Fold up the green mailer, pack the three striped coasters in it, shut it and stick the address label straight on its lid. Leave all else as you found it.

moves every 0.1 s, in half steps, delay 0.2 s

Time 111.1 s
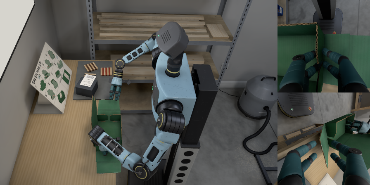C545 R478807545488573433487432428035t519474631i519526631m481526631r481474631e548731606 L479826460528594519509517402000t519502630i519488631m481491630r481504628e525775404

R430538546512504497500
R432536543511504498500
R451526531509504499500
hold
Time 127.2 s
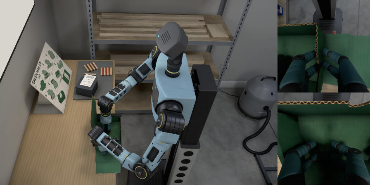C545 R470825498500600500509500400036t518474631i519526631m481526631r481474631e514771560 L479826460528594519509517402000t519502630i519488631m481491630r481504628e525775405

hold
hold
hold
Rt500503500i500495499m500495499r500505499 L510506505499496510500t500482489i500530482m500531481r500475485
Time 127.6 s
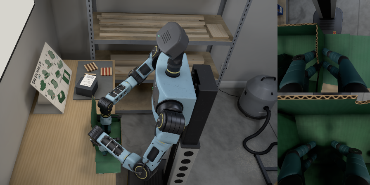C545 R470827498500600500509500400035t518474631i519525631m481525631r481474631e515771560 L479826460527594519509517402000t519502630i519488631m481491630r481504628e525775405

Rt500507498i500489497m500489497r500512497 L511500507498492523500t500483489i500529483m500529482r500476485
Rt500511497i500482495m500482495r500518495 L511496507497492525500t500494497i500511496m500511496r500491496
Ri500485496m500485496 L512494504498494520500t500502501i500499500m500498500r500501500
Rt500506500i500496499m500495499r500505499 L508494502500498514500t500504501i500497500m500496500r500503500
Rt500493503i500514504m500514504r500486504 L503494498499498510500t500506500i500495499m500495499r500504499
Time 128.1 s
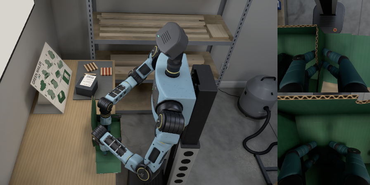C545 R470828498500600500509500400023t519477629i519517628m481518629r481483629e515772559 L479826460518596519511517402000t519501629i519488631m481491631r481504629e529776403

Rt500489504 L502494496499500510500t500520500i500485499m500485499r500517500
R502510499t500487505i500514504m500516504r500486504 L502492496499500510500i500489500m500489500r500517501
Rt500488504i500512503m500514503r500488503 L502472496501500516500t500512500i500496500m500494500r500511502
Rt500488503i500511502m500513502r500490502 L501450497505500523500t500503501m500499501
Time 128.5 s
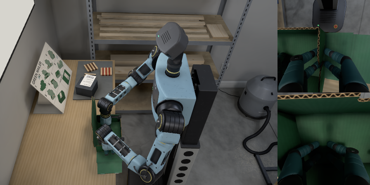C545 R470828497500600500509500400020t519481629i519517629m481517629r481482629e515772559 L480825460512598519511517402013t519511630i519481631m481484630r481511629e532776401

Rt500488503i500510502m500511502r500491502 L498432497506500529500
Rt500487502i500509501r500492501 L498426497508500531500
Rt500487502i500508501 L499438498507500526500
Rt500487502i500506501r500494501 L495454496506500520500t500494500i500504501m500506500r500496501
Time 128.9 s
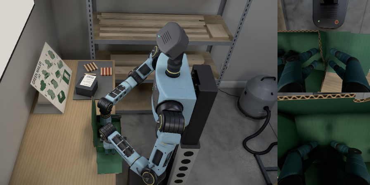C545 R470827497500600500509500400031t519478631i519525631m481527631r481475631e514772559 L480819459501598520509520402029t519522631i519477631m481478631r481522631e535775397

Rm500505501 L481474481516502514500
Ri500503501 L463490464525504510500t500494500i500504500m500506500r500495500e526484462
Rr500497501 L456504457536504508500t500494500i500506500m500506500r500494500
Ri500502501m500504501r500498501 L456518457543506508500t500494500i500506500m500506500r500494500
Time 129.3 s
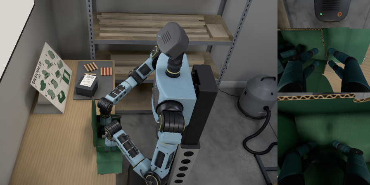C545 R470827497500600500509500400038t519475631i519529631m481528631r481472631e514772559 L479811458488596524506525403022t519518631i519479631m481481631r481520631e538774392

Ri500501501 L467544466546506509500t500494500i500505500m500506500r500495500
Rm500503501r500499500 L476564477543504508500t500494500i500506500m500506500r500494500
Rt500490501i500501501m500502501r500500501 L484570493530502507500t500494500i500506500m500506500r500494500
Ri500500501 L488562507t500495500i500506500m500506500r500494500
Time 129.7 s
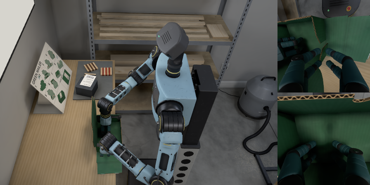C545 R470827497500600500509500400039t519473631i519528631m481528631r481471632e514772559 L472813452486588544501545411009t519511631i519485631m481488631r481514631e543771386

Rt500493501m500501501r500502500 L487550525i500507499r500494500
Rt500496501i500499501r500502500 L486540542498498501500t500498499i500512496m500502499r500498499
Rt500498500m500499500r500503499 L486530561t500495497i500528492m500509496r500492496
Rt500499500i500498500m500498500 L488520571t500495497
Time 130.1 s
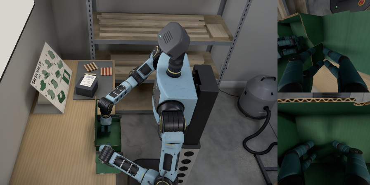C545 R470827497499600500508500400044t518468632i519529632m481529632r481471632e514771559 L471820452484580558499558419021t519504632i519468635m481494632r481508632e546771386

Rt500500501i500497500r500503499 L485516573m500508496
Rt500501501m500497500r500503500 L480506567i500525493r500492496
Rt500503501i500496500m500497500r500501500 L485500547t500498499i500511496m500509495r500490495
Rt500504500m500496500 L494498525t500501501i500503499m500503498r500496498
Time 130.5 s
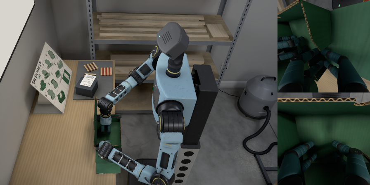C545 R470827497500600499509499400044t519468632i519528632m481529632r481473631e514772559 L469824461484580557499558418000t519500629i519487631m481495631r481507631e543774392

Rt500505500 L502500496r500497498
Rt500506499i500495499m500495499 L507500474m500503498e518494487
Rt500507499i500494499m500494499 L511500453
Rm500493499 L513500438
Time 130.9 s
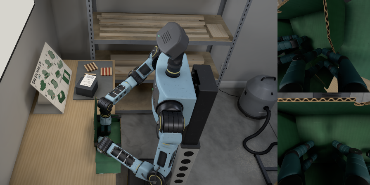C545 R470827497500600500509500400043t519469632i519529632m481529632r481475631e514772559 L468823467484581556499557418000t519502630i519488630m481495631r481507631e541776396

Rt500507499i500494499 L512500429
Rt500507499m500494499 L516500424502500499500m500503499r500497499
Rt500507499i500493499 L538492424508494497500t500505501i500499500m500497500r500502500
Rt500504500 L563482427517486497500t500516501i500492500m500486501r500512501
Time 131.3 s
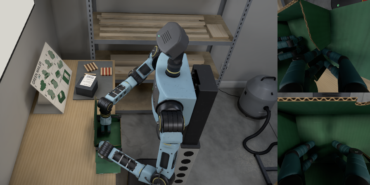C545 R470827497500600500509500400040t519472631i519528631m481526631r481475631e514771559 L469823458483581556499557418000t519502630i519488630m481494630r481507630e545773391

L595482433526480496500t500522501i500487501m500480501r500518501e619442442
Ri500493500 L617488438530476495500i500488500r500516500e637428451
Rt499500501m500502501 L627498446532476494500i500492500m500490500r500510500e640422467
Rm500503501 L622506454529476494500
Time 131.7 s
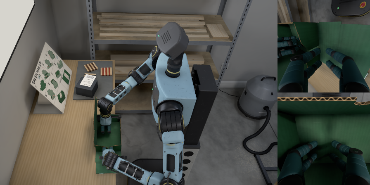C545 R470827497500600500509500400033t519477630i519527631m481522630r481474631e515771559 L477821446481577561504562422018t519516631i519482631m481484631r481517631e556767381

Rt499499501m500503501 L603514464526478493500
Rt500498501m500504501 L578524470523480495500r500500499
Ri500493500r500500501 L554538478518484495500r500499500
Rt500497501i500493499m500505500 L537548484515486498500
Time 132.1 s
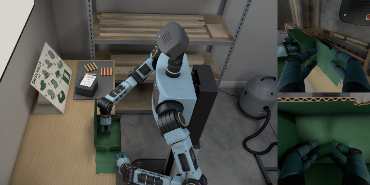C545 R470827497500600500508500400033t518477631i519526631m481523631r481474631e514771559 L496821438475567570516574435034t519525631i519475631m481474631r481526631e576755377

L521540492
Rt500496501i500493499m500504500
L503510501502498499500
Rt500495501r500500501
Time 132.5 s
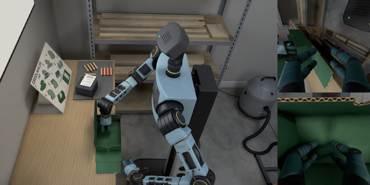C545 R470827497500600500508500400031t518477631i519524631m481526631r481474631e514771559 L504827435470561574522580443035t519525631i519474631m481474631r481525631e583754381

Rt500494501i500498500
Lr500501500
Rt500493500i500499500
Rt500493501m500501501
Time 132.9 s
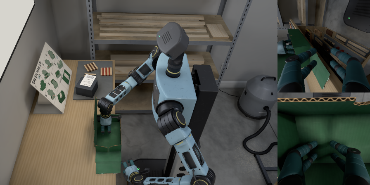C545 R470827497500600500508500400029t518477631i519522631m481527631r481474631e514771559 L504828435470560574522580444035t519525631i519474631m481474631r481525631e584754382

Ri500500501 L498500504
Ri500501501 L496500505
hold
Ri500502500
Rt500498500i500503500m500500501
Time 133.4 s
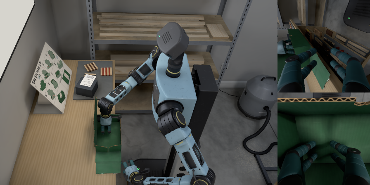C545 R470827497499600500508500400033t518473631i519522631m481527631r481474631e515771559 L504828435470560574522580444035t519525631i519474631m481474631r481526631e583754382

hold
Rt500498501i500503501m500499500
Ri500503501
Rt500499501i500503501 L490502499
Ri500504501r500499500 L475502497
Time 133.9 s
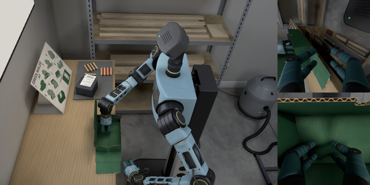C545 R470827497499600500508500400035t519473631i519524631m481527631r481475631e515771559 L504828435470560574522580444035t519525631i519474631m481474631r481526631e583754382

Rm500498500 L464502495
Rt500499501 L458502493
Ri500504501m500497500 L464500495
Ri500505501 L472500496
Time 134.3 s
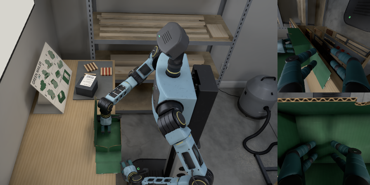C545 R470827497500600500509500400035t519473631i519524631m481527631r481475631e514771559 L501829435470560574522580444035t519525631i519474631m481474631r481526631e581756381

Rt500500501 L482488497502500499500
Rr500498500 L490468499503500501500
Ri500505501m500496500 L495442503507502503500
Rr500499500 L499422506509506504500
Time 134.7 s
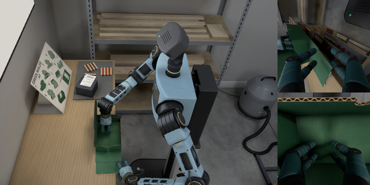C545 R470827497500600500509500400035t519473631i519525631m481527631r481475631e514771559 L497828434470560574523580444035t519525631i519474631m481474631r481526631e578758381

L499412517507510503500
Rt500501500m500495500r500501500 L496414528500514500500r500499500
L495416541491516496500
L494420551484520493500
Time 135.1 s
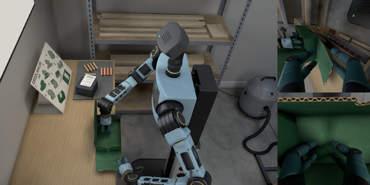C545 R470827497500600500509500400036t519473631i519526631m481527631r481473631e514771559 L496818434471557577520582447035t519525631i519474631m481474631r481527631e579754378

Rm500494500 L493424561480522494500r500497499
L494434573478522495500
L493444580476522496500r500496499
Rt500502500m500494500 L492452585476522496500
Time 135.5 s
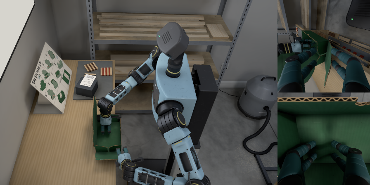C545 R470827497500600500509500400036t519473631i519526631m481527631r481474631e514771559 L496806441480563575517578440035t519525631i519474631m481474631r481528631e574750372

Rm500493500 L492460588476522496500
Rr500501500 L492470592477524498500r500496500
Ri500504501 L493480580482520497500
Rt499503500m500493499 L495488555487514499500
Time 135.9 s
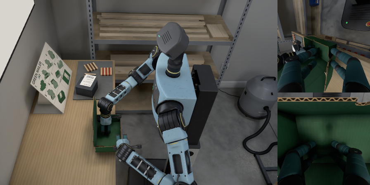C545 R470827497500600500509500400037t519473631i519526631m481527631r481474631e515771559 L495798453490572568510569428035t519525631i519474631m481474631r481527631e561755370

L498496515497504499500m500501500
L501504476507494500500e530480481
Rm500494499 L503514444514486500500e563450461
Rt500503500i500502501 L504522424517480501500r500499499e579432453
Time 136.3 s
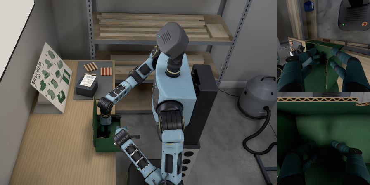C545 R470827497500600500509500400037t519474631i519527631m481525631r481475631e515771559 L495795463496578562505563422035t519525631i519474631m481474631r481525631e550763376

Ri500501501m500499500 L505532414517478504500e582424458
Rm500504500 L505544410517476504500r500501500e581430471
Ri500500501m500505500r500499500 L503554415512476504500
Rr500498500 L504560427507476503500r500502500
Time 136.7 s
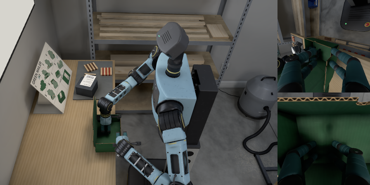C545 R470827497500600500509500400037t519474631i519528631m481520630r481475631e514771559 L495798453491572568511569428035t519525631i519474631m481474631r481523631e560754369

L503556444503480501500r500502500
Ri500499501m500502501r500498501 L502544461500484500500
L491524470497490499500
L475504471492492498500
